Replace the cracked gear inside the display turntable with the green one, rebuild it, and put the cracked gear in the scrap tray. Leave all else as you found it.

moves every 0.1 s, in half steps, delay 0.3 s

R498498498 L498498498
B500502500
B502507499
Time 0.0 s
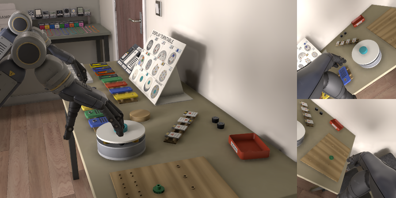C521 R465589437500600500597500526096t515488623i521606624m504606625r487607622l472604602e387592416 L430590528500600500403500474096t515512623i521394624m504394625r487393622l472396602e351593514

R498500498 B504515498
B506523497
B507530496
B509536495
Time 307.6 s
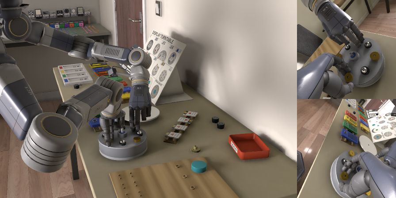C521 R465631506501600499477501597027t515526624i524568626m506568625r490541562l479538557e452578410 L487631532500600501487499599026t515473624i524432626m506433625r490459558l478459552e425579608

R498498500502420502500r500500502 L498500498498420500500m500499500r500499503l500500502
R498498500500420500500t500499500r500500502l501501501e542476571 L498498500500420500500
R498500500500436498500 L500498500500436500500r500500502l500500502
R498500500500468498500r500499501 L500498500500466498500r500500502
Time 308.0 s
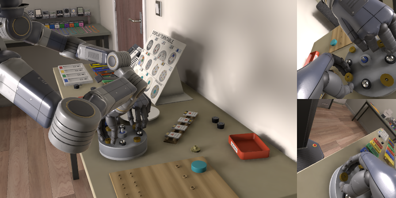C521 R465631507500600500423500563027t515526624i524568626m506568625r490541564l478538558e462575424 L486631532500600500430500571026t515474624i524432626m506433625r490460562l479461555e418582611

R498500500500492500500l500500501 Ll501500502
Lr500500502
Ll500500502
Rt500504500i499494500m500495500 Lt500497501i500506500m501504501
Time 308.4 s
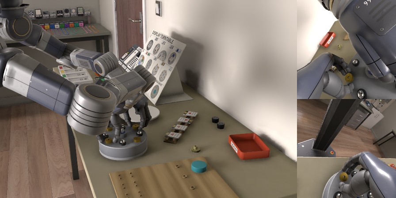C521 R465631507500600500405500531027t515525624i524568626m506568625r490540566l479539559e466572431 L486631532501600499409501541027t515474624i524432626m506432625r490460564l478461557e417587608

L500500500502502500500l500500501
R496498498500502500500i500494500m500495500 Lt500496500m500505500
Rt500503501 L498498500500502502500t501498499i500502499m500501499
R498500498500506500500t501503499i500497499 L498500500500506502500t501492497i499504498m500503498r500500498l500500499
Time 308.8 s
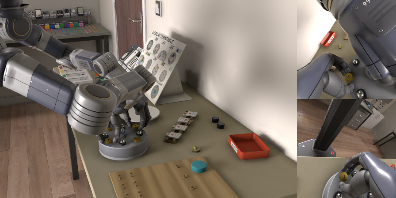C521 R465631507500600500405500531021t515528624i524565626m506564625r490540566l479539560e466572431 L486631532501600500409500541022t515472625i524435626m507434626r490460566l478461559e417587608

R498500500500512500500t502512497i499494498m500495498r500501498l500501498 L498500498500512500500t501492498i499505498r500500497l501500497
R498500498500530498500t502518494i498491497m500491496r500500497l501500497 L498498498500530500500t501492498m500503499
R500498498500556498500t502516495i498492497m500493496e476512450 L498498498500556500500t501491498i499506499r500500497
R500498498500574500500i499491497m500493497r500500497l501500497 L498500500500574500500t501489497i499507498m499504498r500500497l501500497
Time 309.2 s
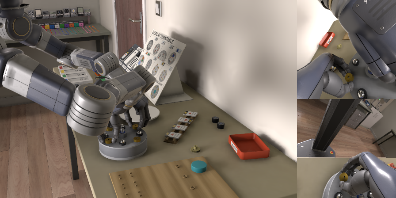C521 R465631507500600500407500536018t515529624i524562625m506562625r490540566l479539559e465573430 L486631532500600500411500546018t515470624i524436625m507437624r490460564l479461558e418586608

R498498498500580500500r500500497e459516433 L498498500500580500500t501487496i499509498m499505498
R498498498500580500500t502514496l500500498 L498500498500580500500t501486496i499510497m500506498r500500497
R498498498500582500500i498492498r500500497l500500498e457508443 L498498498498582500500t502483494i498512496m500508497r500500497l500500498
R498498496500588500500t503513497m499493498l500500498 L498498498498588500500t502482494i498512496l500500498
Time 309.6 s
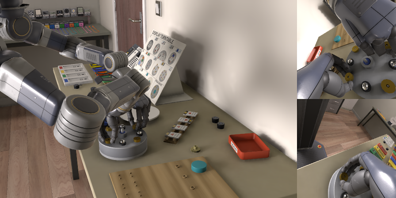C521 R465631507500600500436501577015t514531624i525561625m507561625r490540562l479539556e458576417 L486631532500600501444499583016t515468623i524436625m506438624r490460561l479461555e421577612

R498500496500590500500i498493498r500501497l500501498e441538461 L498498498500594500500t502483494r500499498l500499498
R496500496500592500500t503511497m499494498l500501498e436560479 L496498498500594500500t502487496i499510497m500505498r500499498
R496500498498594500500t502508498i498494498m500496498 L496498498500594500500t501489497m500504498l500499499
R496500498498598500500t502506498r499501498l500501498 L496498498500598500500t502490497i499508497r499499499l500499499
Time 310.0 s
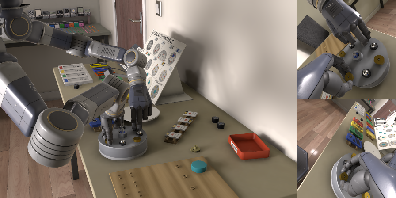C521 R465631506500600500495500600015t515531624i524562626m506561625r490540559l479540553e447581407 L487631532500600500506500600015t515468623i524436625m506439624r491460558l479461553e431575605

R496500498500602498500t502505499i499495499m501497499r499501499l500501499e440590547 L496498498500602500500e569468412
R496500498500604498500t502505499r499502500l500501500 L494498500500604498500t502491498i499507498m500503499r499499499l500499499
R496498498498602500500t502507498m500496499 L494498500502602498500t502490497r500498499
R496500500498594500500r500501500 L496498502502594500500e537470415
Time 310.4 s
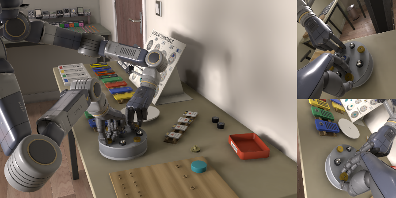C521 R465631506500600500563500578016t515530624i524562626m506562625r490541557l478541551e434597410 L487631531500600499571501570016t514469624i524437625m506439624r490459557l479459551e446570588

R496500500498582500500t501506499m500497499 L496498502500580500500t502487496i498507498m500504498
R494500498496552500500t501505499i499497499m500498499 L496498502500550500500t502489497m500503499
R494500498496520500500m500499499r500500501l501499501 Lt502488497i498509498m500505499
Rt501504499r500499502l501499502 Lm500505498
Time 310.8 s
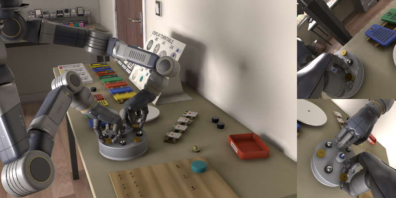C521 R465630506500600502598500519017t515529624i524561626m506561625r490542557l478541552e426611430 L486631531500600499600500508016t514469624i524437625m506439624r490457556l478459551e453564572

Rt501503499i499497499 Lt502485496i499510497m500506498
Rt501502499 Lt502488497i499508498m500505498
R496500500498492500500t500501500i500499500m500499500l500500499e509496491 L498498502500492500500t501495499i500503499m500502500
R498500498500482500500t500499500i500501500m500501500r500501499e508492479 L498498502500482500500t500501500i500499500m500499500
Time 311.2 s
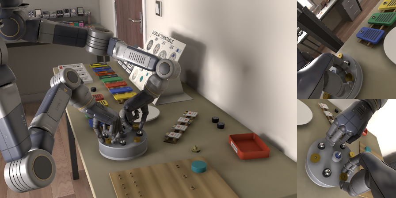C521 R465630506500600500600500510018t516530624i524563626m506562625r490542559l479541553e426613433 L486631531500600500600500499016t514469624i523437626m506439624r490457556l478459551e454564570

R498500498500464500500t499498500i500502500m500502500 L498500502500462500500t500502500i500498500m500498500
R498500500500446500500t499497500i500503500m500504500 L498500502500444498500t500503500i499497500m500497500e487510541
R498500500500426500500t499496500i500504500m500505500 L498500502500426498500t501503500i499496500m500496500
R498500500500414500500t500498500i500504500 L498500502500412500500
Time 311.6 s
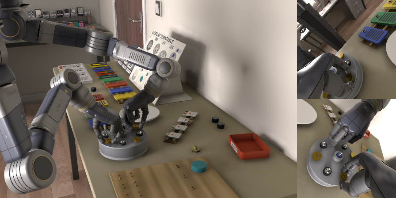C521 R465631506500600500597500524020t516528624i524564626m506563625r490542558l478540553e427611428 L486631531499600500599501514019t514471624i524436626m506438625r490457556l478459551e453565572

R498498500500408500500r500498503l500500502 L498500500498408500500t500501500e456528580
R500498500500406502500i500502499 L498500500498408500500
R500500500500408502500 L498500502500406500500e440526577
R500500502502408502500r500500502l500500502 L498500502500406500500i501498500
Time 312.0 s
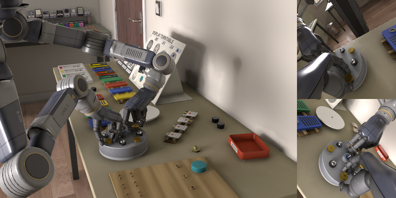C521 R464631506500600499565501576027t515526624i524569626m506568625r490542559l478540553e433598411 L486631531500600500573500568025t514473624i523433626m506434625r490457556l478459551e446570588

R502498502502408500500r500500502e558436503 L498500502500408498500
R502496502502408500500i500499500 L498500500500408498500
R498498502502408502500r500500502l500500502 L496498500500408500500e444506547
R498498504502410502500r500500502 L496500500498410500500
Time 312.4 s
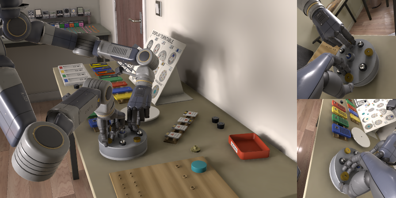C521 R465631506500600499501501600028t515526624i524569625m506568625r490541562l478540556e446581406 L487631532500600501511499599026t514474624i523432625m506434625r490457556l478459551e432575604

R498498502502412500500r500500502 L498500500498414500500r500500501l500500501e455526518
R496498502500416500500r500500502l501500501 L498498500500416500500r500501502
R496498500500420500500 L498500498500418500500t501500500
R498498500500420500500e540478571 L498500498500420500500m500499500r500501502l501501502
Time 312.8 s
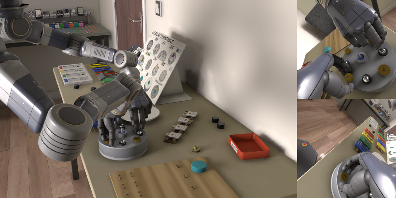C521 R465631506500600500438500578027t515526624i524568625m506568625r490540564l478540557e457577416 L486631532500600500447500585026t514473624i524431625m506434625r490457556l478459551e421578611

R498500500500438500500l500499501 L498498500500438498500i500501500r500501504l501502503
R498500500500472500500 L500498502502470498500t501501500
L500498502502492500500r500501504l501502503
Rl500500501 Lm500499500r500501504l500501503
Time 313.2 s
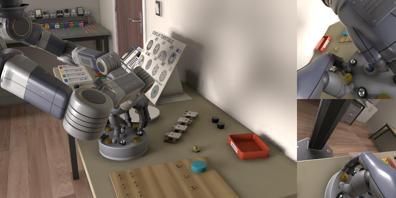C521 R465631507500600500406500534027t515526624i524568625m506568625r490540566l479540558e465573431 L486631532500600499410501544026t515473624i524431625m506433625r490459559l479460553e417586608

L498500498r500501503l500500502
Rt500504500i500496500m500495500 Lt500495500i500505500m500504500r500500503l500500504
L498500500500502500500
R498500500500502498500t500504500i500496500m500495500 Li500505500
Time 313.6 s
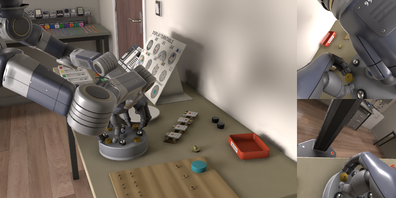C521 R465631507500600500405500531027t515526624i524568625m506568625r490540566l478539559e466573431 L486631532500600500409500541027t515474624i524432625m506432625r490460564l479461557e417587608

Rt499500500i499500500m500499500 L498500500500502500500t500499500i500501500m500499500
R498498500500506500500t500505499i499498500m500498499r500500499l501500499 L498500500500506500500t500493498i499504498m500502499r500500499l500499498
R498498500500514500500t501512497i499496499m500495498r500500497l501500497 L498500500500514500500t501491497i499505498m500503499r500500497l501500497
R498500500500532500500t501510497i500496499m500496498 L498500500500532500500
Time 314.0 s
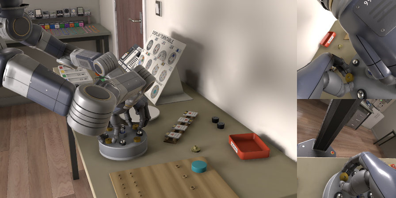C521 R465631507500600500405500532020t515529624i524564625m506563625r490540566l478539560e466573431 L486631532500600500409500542020t515471624i524436626m506436625r490460566l479461560e417587608

R498500498500558500500t501509497r500500497e474512448 L498500500500558500500t501492498i499506499m500503499r500500497l501499497
R498498498502576500500t501511497i500496499m500496498r500500497l501500498 L500498500502576500500t500490498i499507499m500504499r500500497l501500497e521454516
R498498498502582500500t501513496i499495498m500495498l501500498 L500498500502582500500t501488497i499509498m500505498
R498498498500582500500t501515495i499494498m499494497r500500497l500500498 L500500498500582500500t500486496i499510497m500506498r500500497l500500498
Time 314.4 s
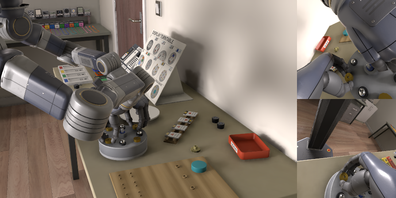C521 R465631507500600499417501555017t515530624i523563625m506562625r490540563l479540557e462575424 L486631532500600500423500564017t516468623i524436625m506437624r490460563l479461557e418581611

R498500498500584500500t502517495i499493498m499493497r500500497l500500498e455508443 L500500498498584500500t501485495i499510497r500500497l500500498
R498498498500586500500t503519493i499492497m499492496l500500498 L498498498498588500500t501483495i498511497m500507498
R498498498500588500500m500492497r500501497l500501498 L498498498500590500500t501484495r499499498l500499498
R496500498500590500500t502519494i498490497m500490497l500501498 L498498498500592500500t501486495i498510497m499506497
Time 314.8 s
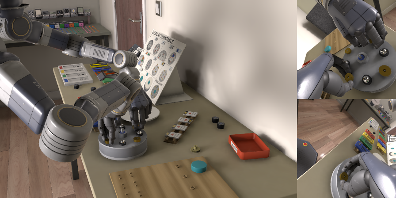C521 R465631507500600500465500594015t515532623i523563625m506561624r490540560l479540554e452578411 L486631532500600500474500597015t515468624i524437625m506438624r491460559l479461554e425576609

R494500498500590500500 L498500498500592500500t501488496i499508498m499505498e571476434
R494500498498594500500e447580520 L498500498500594500500t501490497i499507498m500504498r500499499l500499499
R496498500498600500500t502518494i499490497m500491496r499501499l500501499 L498498498502600498500t501491498i499506498m500502499
R498498500500604500500t502516494i499491497 L498498498500604498500r500499499l500499499
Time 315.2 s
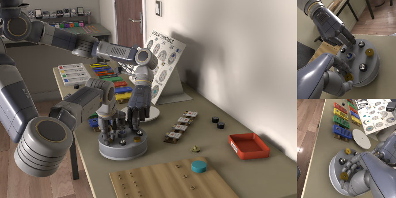C521 R465631506500600500530500595015t515532623i523563625m506561625r490541557l479541552e443584405 L486631532500600500541500591015t515468624i524437625m506439624r490459557l479460552e438573597

R498500500500604500500t502515495i499492498m500493497r499502499 L496500500500602500500r500499499e551468406
R496500500498596500500t502514496i499493498m499494497 L496500500502594500500
R496498498498582500500t502514496i499494499e485550593 L498498500502580500500r500499499
R496500498498550500500t502513496m500495498 L498498500500550500500
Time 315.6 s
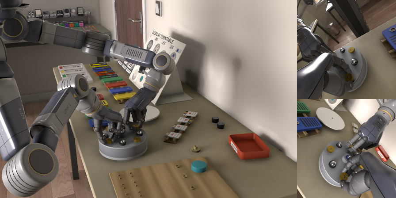C521 R465631506500600501588500548015t515531624i523562625m507561625r490542556l478542551e432604419 L486631531500600499592501538016t515469624i524437625m506439624r490458556l478459551e451567579

R496500498496520500500i499495498m500495498
Rt502511497 L496500500502504498500t500492498m500502500
R496500498498500500500m500496498 Lt500494498i499505499m500501500
Rm500495498 Lr500500501l500500501
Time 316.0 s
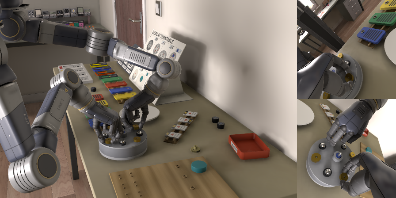C521 R465631506500600501599500510016t515531624i523563625m506561625r490543556l478542551e429611432 L486631531499600499600501500016t515469624i524437625m506439624r490457556l478458551e454564570

Rt501513496i499493498m500494497
Rt501511497i500494499m500495498 L498498500500498500500t500495499i499504499
R498498500500492500500t500504499i500498499m500498499 L498498500500492500500t500498500i500501500m500501500
R498498500500482500500t500499500i500501500m500501500 L498500500500484500500t500501500i500499500m500499500r500500499l500500499
R498500500500464500500t500498500i499502500m500502500 L498500500500466500500t500502500i500498500m500498500e494502521
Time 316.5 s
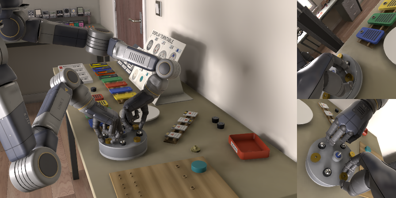C521 R464631506500600500599500510016t516532624i523564625m506561625r490543556l478542551e429611432 L486631531500600500600500499017t515469624i524437626m506438625r490457557l478458552e454564570

R500500500500446500500t500497500i500503500m500503500 L498500500500444500500t500503500i500497500m500496500
R500498500500428500500t500497500i500503500m500503500e522448422 L498500502500426498500t500504500i500496500m500496500
R498498500500414500500i500502500 L498500502500414498500
R498500500500408500500t500498500i501500500m500503500r500498504l500498504 L498500502500408500500i500497500
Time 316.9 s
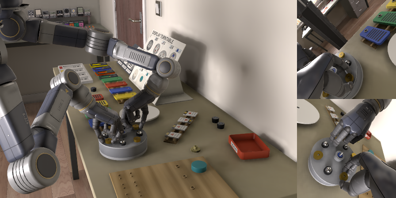C521 R465631506500600500595500530019t516530624i523566625m506563625r490543556l478542551e431607424 L486631531500600500598500519020t515471624i524435626m506437625r490458556l478458551e452565575

R500500500500406500500t499498500r500499504l500499503 L498500502498408500500i500497500e446528581
R500498500500408502500i501500500m500502500r500498507l501498506 L498500502500410500500
R500498500502410502500 L498500502500410500500
R502498502502412502500r500499505l501499504e550438504 L498498502500410498500e435522563
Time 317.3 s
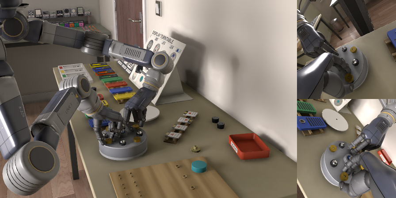C521 R465631506500600499558501581025t516527624i524568625m506566625r490542558l478541553e439590407 L486631531500600500566500575026t515474624i524432626m506434625r490458556l478458551e443571592

R502496502502412500500r500500502 L496498502500412498500
R498498504502412500500r500500502l500500502 L496500500498412500500r500500501l501500501
R498498504502410500500 L498500500498412500500i500501500m500499500r500502502l501502502
R498498502502412500500 L498500500500414500500r500502503l501502503e457520519
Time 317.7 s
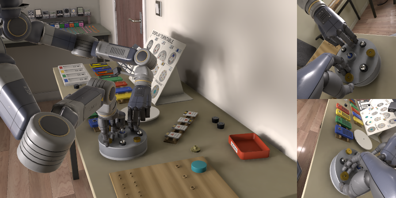C521 R465631506500600499495501600027t515526624i524568625m506568625r490540564l479539558e450576407 L487631532500600501505499600027t515474624i524431626m506434625r490458556l478458551e429576606

R496498500500416500500r500500501 L498500500500416500500
R496500500500418500500e544482571 L498500498500418500500r500500502e475536494
R498500502500420500500 L498498500500420500500t501500500l500500501
R498498500500434500500 L498498500500432500500r500500502l500500501
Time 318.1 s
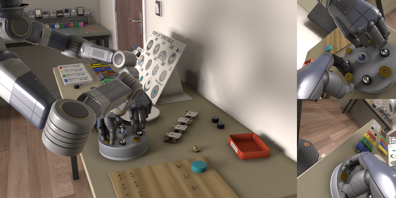C521 R465631507500600500434500575027t515526624i524568625m506568625r490540565l478539559e460574419 L486631532500600500443500582027t515475624i524432625m506433625r490459558l479460553e419580611

R498498500500466500500 L500498500500462498500l500500502
R500500498500490500500 Lr500500503l501501502
Lm500499500r500499503l501501503
Lr499499503
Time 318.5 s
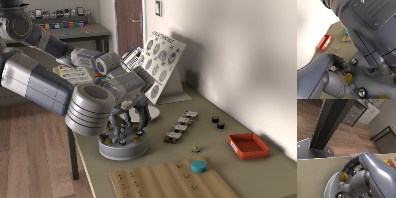C521 R465631507500600500405500532027t515526624i524568625m506568625r490540566l478539559e466571431 L486631532500600499410500543027t515475624i524432625m506433625r490459560l478460554e416588607

Rt500504500i500496500m500496500 L498500500t500495500i499505500m501504501r500501504l500500503
R498498500500502500500 Lm501504501r500501503
R498498500500504500500m500496500 L498500500500502500500i500506500m500504500
Rt500503500i499497500m500497500 L498500500500504500500i500502499
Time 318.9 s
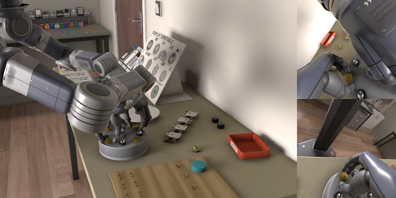C521 R465631507500600500405500531027t515526624i524568625m506568625r490540566l478539559e466571431 L486631532501600500409501541028t515475624i524432625m506432625r490459564l479461557e416589607

R498500498500504498500t500506498m500498499r500500499 L498500500502506500500t500491497i499505498m499504498r500500498l500499499
R498500500500510498500t501511497i499495498m500496498r500500497l501500497 L498500498502512502500t501483494i498508497m500508497r500500497l501500498
R498500500500526500500t501509497e492502477 L498500498500526502500t502479493i498511497m500509496l501500497
R498498498500554500500t502511497i499494498m500496498r500500497 L498498498500552500500i499511497r500500497l501499497
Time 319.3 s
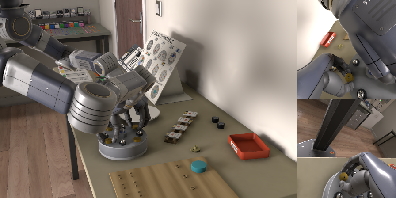C521 R465631507500600500405500533019t515529624i524564625m506563625r490540566l478539559e466572431 L486631532500600500410501543019t516470624i524436625m506436625r490460566l479461559e416588607

R498498498500574500500t502513496i499493498m500496498r500500497l501501497e467514436 L498498498500574500500t502485495i499509497m500505498r500500497l501500497
R498498498500582500500 L498500498500582500500t502488497i499508498m500504499l500500498
R498498498502582500500m499495499r500500497e457512435 L498500498500582500500t502487496i499509497r500500497l500500498
R498498498502584500500t502514496i498492498r500501497l500500498 L498498498498584500500t502485495m500505498l500500498
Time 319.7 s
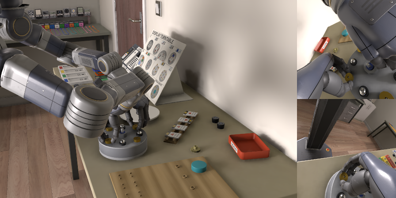C521 R465631507500600499419501559016t515531623i524563625m506562624r490540563l479539557e461573421 L486631532500600501426499567015t515467624i524436625m506439624r490460562l479460556e419581611

R498498498500588500500t502512497l500500498 L498498498498590500500i499510497r500500497l500499498
R496500498498592500500t502515496i498491498m500494498r500501497l500500498e449532460 L498498498500594500500t501486496i499509498l500499498
R496500498500592500500t502517495i499490497l500501498e444552476 L498498498500592500500t501488496r499499498
R496500498500590500500t502518494i499489497m500493497r500501498 L496498498500592500500t501492498i499507499m499503499l500499499
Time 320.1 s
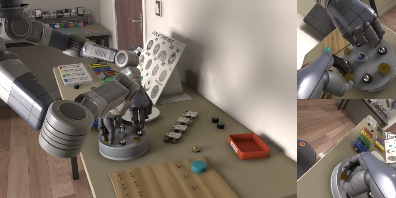C521 R465631506500600500470500595015t515532623i524563625m506561624r490541559l479540554e452576408 L487631532500600500479500598015t515468624i524436625m506439624r491460559l479461553e427577607

R496500498498594500500t502517494i499490497 L496500498500596500500t502494498i499505498m499502499l500499499
R496500500498600500500t502514495i498491497m500494497r500501499l500501499e443594545 L496500500500600500500r500499499e567464414
R498500500500604500500t502513496i498492497r500501499 L496500500500602500500t502494498m500501499
R498500500500604500500t503512496m500495498 L496498500500602498500t502492498i499505499m500502499r500498499
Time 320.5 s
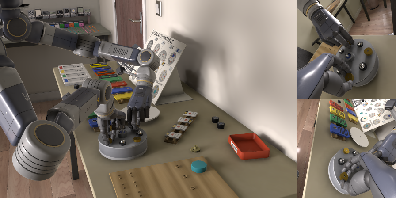C521 R465631506500600500537500593014t514533624i524563625m506561624r490542557l478541551e440588406 L487631532500600500547500588015t515468624i524437626m506439624r490459557l478459552e442573593

R498500498498596498500e476568598 L496498500500594498500t502489497i499507499m500503499e538472419
R496498498496584500500t503514496 L496498502502582500500t502486496i499508498m500504498
R496500498496554500500 L496498502502554500500
R496500498496522500500t502516495i498491498m500494498 Lt502487497m500504499
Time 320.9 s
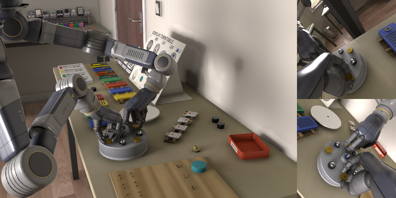C521 R465631506499600501591500542015t515531624i524563625m506561624r490543556l478542551e430607423 L486631531500600499595500531016t516469624i524437625m506439624r490458556l478459551e452566575

hold
L498498502t502486496i498508498
Rt501513496m500495498
Rt500511497i499492498m500496499 Lt502489497i499506498
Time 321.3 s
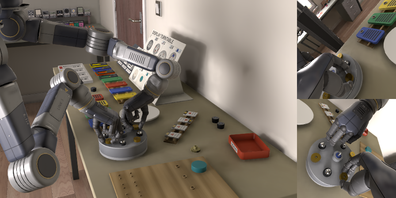C521 R464631506500600500599500510015t516532624i524564625m506561624r490543556l478542551e429611432 L486631531500600500600500499015t515469624i524437625m506439624r490457556l478459551e454564570

R498500500500494500500t500504499i500497499m500498499 L498498502500492500500t501496499i500503499m500502499
R498500500500484500500t500499500i500501500m500501500 L498498500500484500500t500501500i501500500m500499500
R500500500500466500500t500498500i500502500m500502500 L498500502500466500500t500502500i500498500m500498500
R500500500500448500500t500497500i499503500m500503500e515468439 L498500502500446498500t501503500i500497500m500497500e487510539
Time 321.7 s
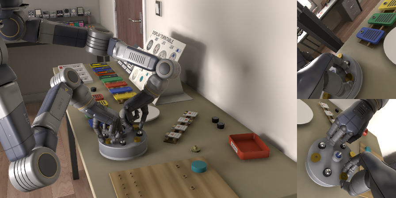C521 R464631506500600500599500512016t515532624i524564626m506561625r490543556l478542551e429611432 L486631531500600500600500501016t515469624i524437625m506439625r490457556l478459551e454564570

R498500500500428500500t500497500i500504500m500504500 L498500502500428498500t501504500i500496500m500496500
R498500500500414500500 L498500502498414500500i500497500
R498498500500408500500i500502500m500503500 L498500500498408500500e456528580
R498498500502406502500r500499502l500499501 L498500500500408500500i500498500
